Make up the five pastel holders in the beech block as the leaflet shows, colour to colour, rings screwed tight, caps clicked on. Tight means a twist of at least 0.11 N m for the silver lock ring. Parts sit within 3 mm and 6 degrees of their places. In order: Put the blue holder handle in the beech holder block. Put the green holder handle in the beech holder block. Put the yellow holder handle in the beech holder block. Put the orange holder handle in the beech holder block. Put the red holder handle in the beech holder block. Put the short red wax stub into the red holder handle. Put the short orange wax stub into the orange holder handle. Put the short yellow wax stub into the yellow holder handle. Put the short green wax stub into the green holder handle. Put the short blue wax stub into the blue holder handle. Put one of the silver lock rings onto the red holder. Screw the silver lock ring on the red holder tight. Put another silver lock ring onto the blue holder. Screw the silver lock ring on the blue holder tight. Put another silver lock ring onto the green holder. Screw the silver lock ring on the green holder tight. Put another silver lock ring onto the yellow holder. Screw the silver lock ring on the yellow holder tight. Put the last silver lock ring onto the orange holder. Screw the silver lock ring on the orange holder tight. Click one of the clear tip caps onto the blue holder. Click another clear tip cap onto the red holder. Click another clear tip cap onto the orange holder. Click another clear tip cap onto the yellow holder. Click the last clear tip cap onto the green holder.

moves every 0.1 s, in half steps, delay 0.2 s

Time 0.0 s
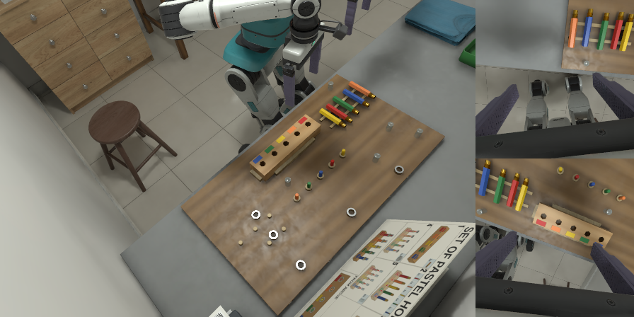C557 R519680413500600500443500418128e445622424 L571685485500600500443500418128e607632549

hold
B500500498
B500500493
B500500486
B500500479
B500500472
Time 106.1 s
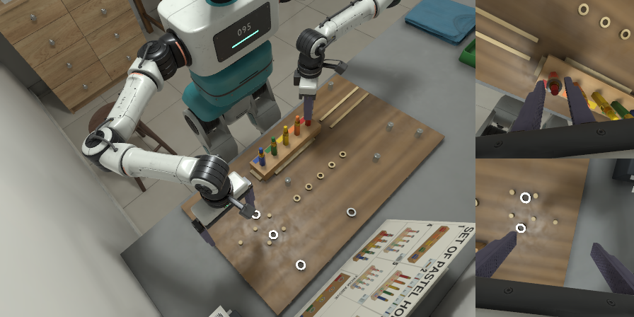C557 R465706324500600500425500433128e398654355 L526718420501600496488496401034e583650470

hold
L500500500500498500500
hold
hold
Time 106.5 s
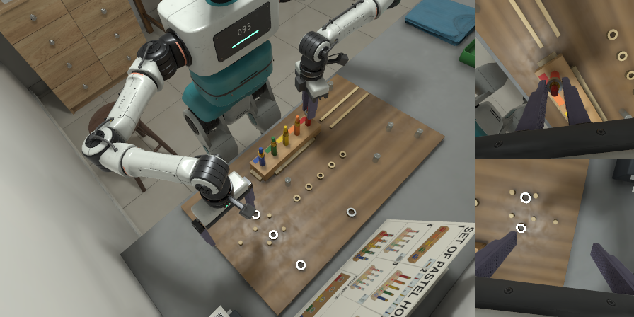C557 R465706324500600500425500433128e398654355 L526718420500600500530500405026e582650469

L500500500500550500500e500498500
L500500500500600500500
L500500500498616500500
L498500500498618500500e498504498
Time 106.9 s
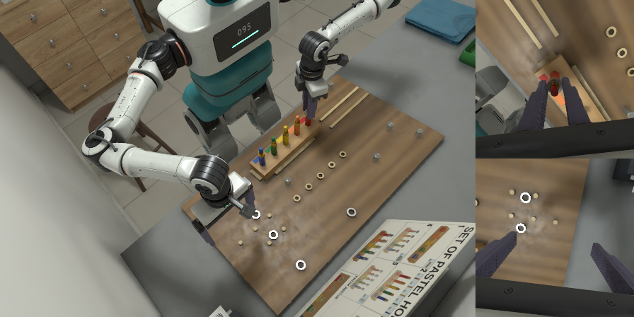C557 R465706324500600500425500433128e398654355 L526718420500600500516500401026e582650470

L498500500500618500500
L498500498500618500500
L500500498500618500500
L498500500500618502500e500502500
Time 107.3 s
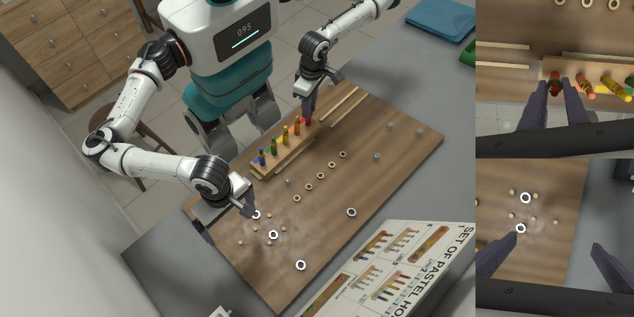C557 R465706324500600500425500433128e398654355 L526718420500600500434500425026e582651469

L498500500498618502500
L498500500498618502500
L498500500500618500500
L498500498500618500500
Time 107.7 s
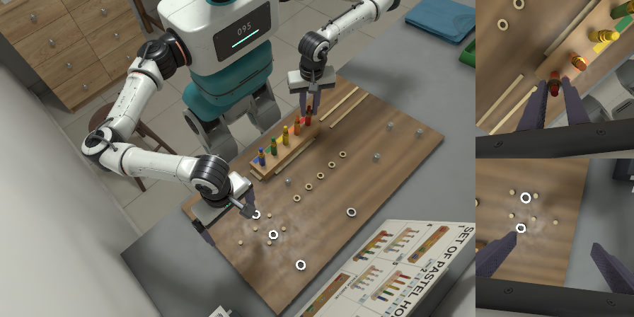C557 R465706324500600500425500433128e397654355 L526718420500600500401500516026e583653469

L498500500500618502500e500498502
L498500500500618502500
L498500500500618500500
L498500500500618500500
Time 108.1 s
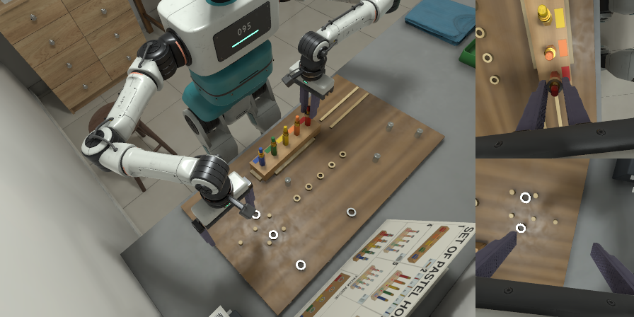C557 R465706324500600500425500433128e397654355 L526718420500600500441500581026e582653469

L500500500500618500500
L500502500500618500500e500504500
L500502500500618500500
L500502500500614500500
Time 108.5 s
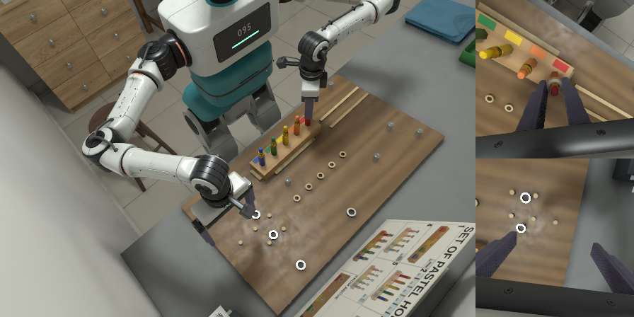C557 R465706324500600500425500433128e398654355 L526718420500600500537500593026e582655469

L500500500500596500500
L500500500500572500510
L500500500500540500508
hold
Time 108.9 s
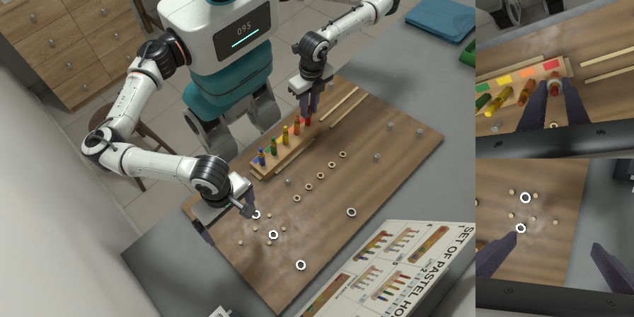C557 R465706324500600500425500433128e397653355 L526718420500600500591500540026e582656469

L500500500
L500500500500492500500
Re500502500 L500500500500450500500e500492502
L500500500500406500500
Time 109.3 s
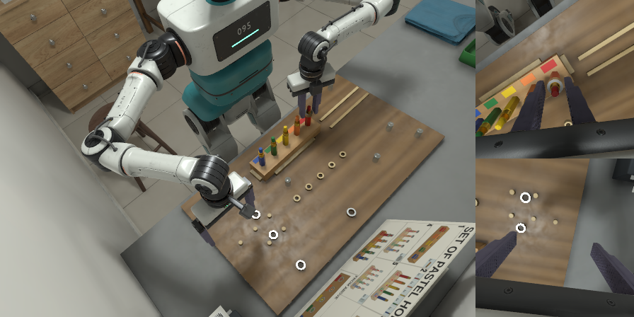C557 R465706324500600500425500433128e397653355 L526718420500600500595500530034e582656469

L500500500500386500500
L500500500500382500500
L500500500500382502500e500492502
L500500500500382502500
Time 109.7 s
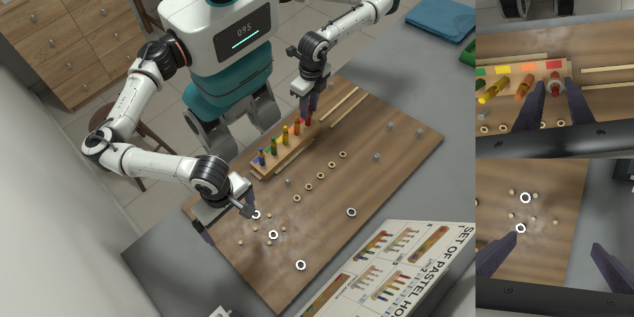C557 R465706324500600500425500433128e397654355 L526718420500600500563500578034e582655469

L502500500500382500500
L500500500500382500500
L500500500500382500500
L500500500500382500500e500492500
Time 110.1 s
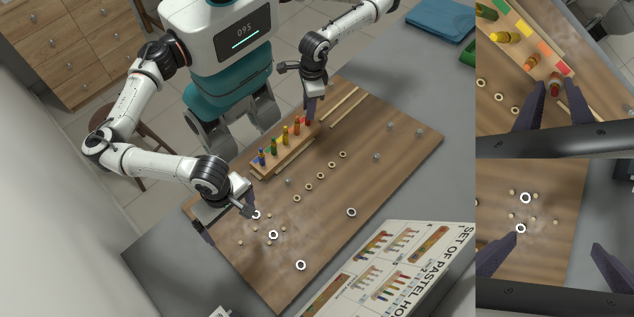C557 R465706324500600500425500433128e397654355 L526718420500600499479500598034e583654470

L500500500502382500500
L498500500502382502500
L500500500500382502500
L500500500500382500500e502490504
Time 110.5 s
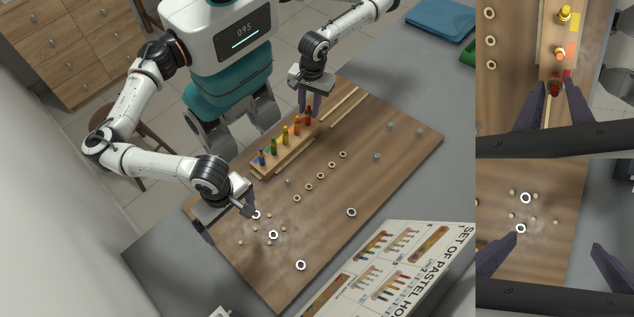C557 R465706324500600500425500433128e398654355 L526718420500600500410500544034e582653469

L500500500500382500500
L500500500500382500500
L500500500500382500500
L500500500500382500500
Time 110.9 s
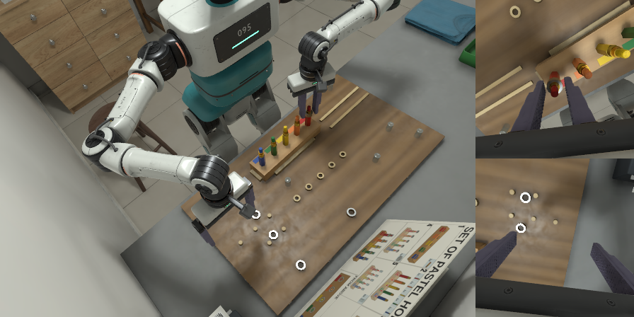C557 R465706324500600500425500433128e398654355 L526718420500600500409500458034e582652469

L500500500500384502500e500490502
L500500500500384502500
L500500500500392500500
L500500500500410500484
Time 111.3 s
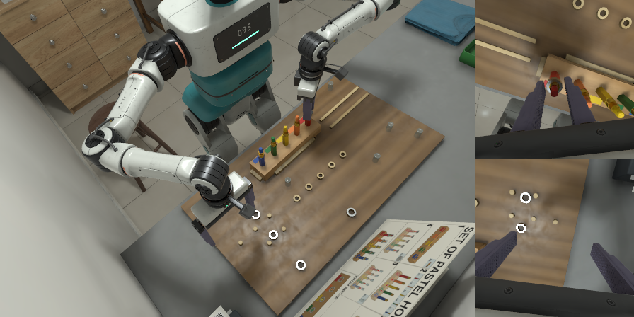C557 R465706324500600500425500433128e397653355 L526718420500600500486500401034e582650470

L500500500500446500500
hold
hold
hold
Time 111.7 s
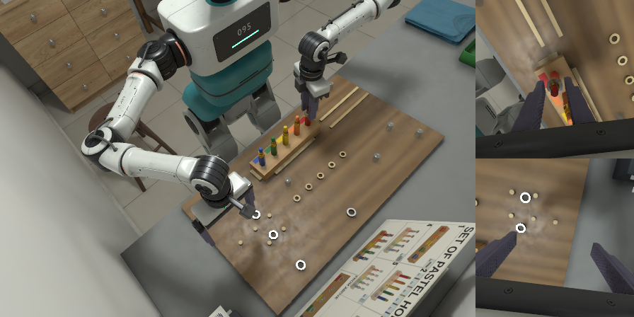C557 R465706324500600500425500433128e397653355 L526718420500600500539500408034e582650469

L500500500500500500500
hold
L500500500500500500504
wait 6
L500500500500550500500
L500500500500600500500e500502500
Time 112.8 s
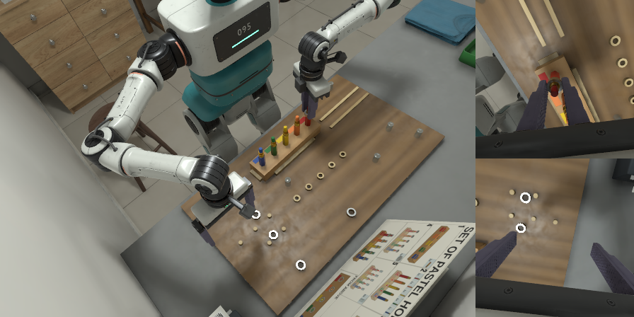C557 R465706324500600500425500433128e397653355 L526718420500600500540500408025e582650469

L500500500500616500500
L500500500500616500500
L500500500500618500500
L500500500500618500500e500500500
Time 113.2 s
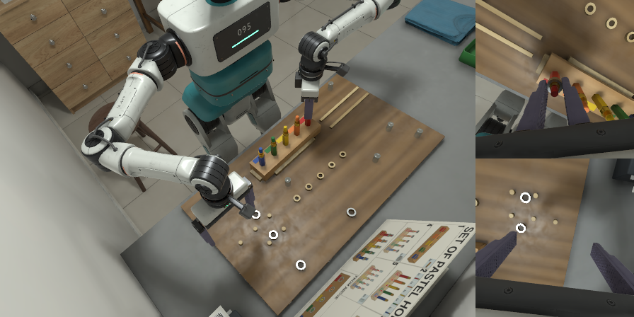C557 R465706324500600500425500433128e397653355 L526718420500600500461500408025e582651469

L500500500500618500500
L500500500500618500500
L500500500500618500500
L500500500498618500500e500500502
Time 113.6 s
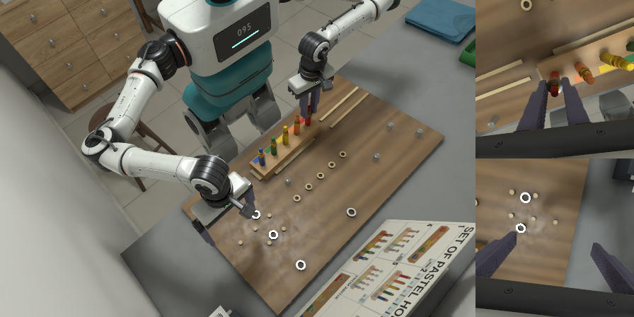C557 R465706324500600500425500433128e397654355 L526718420500600500407500462025e582652469

L500500500500618500500
L500500500500618500500
L498500498500618500500
L498500500500618500500
